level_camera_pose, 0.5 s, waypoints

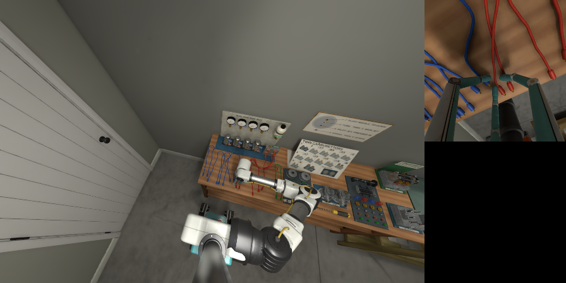R 198 1162 306, -2 100 -10, 30 -9 -95, 23, tips 0 -18 199, 16 9 200, -16 9 200. Base. Camera 1183, 0 86 51, 100 0 0
R550791326498600490530491405023t500500500i500500500m500500500 B500500500

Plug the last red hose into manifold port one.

R550777320497599484534486407023t500499500m501500499
